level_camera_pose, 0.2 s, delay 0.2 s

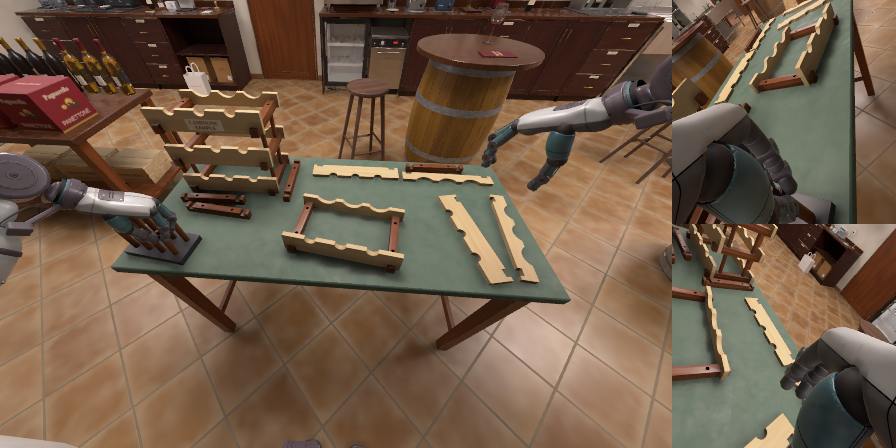R 400 317 425, 0 100 0, -57 -1 82, 84, tips 21 5 153, 30 110 155, 6 110 154. L -472 482 361, -1 100 0, -88 0 -48, 3, tips 22 -46 153, 30 -68 154, 5 -72 154. Base. Head 5 50. Camera 592, 0 77 64, 100 0 0
R600579356500600500443499582084t500500500i500500500m500500500 L382621340499600500412500452003t500500500i500500500m500500500 B500500500 E500500

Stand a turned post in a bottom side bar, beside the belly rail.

R600579356500600500443499582085 L384613341499600500412500452000t501492497i500504499m501504498
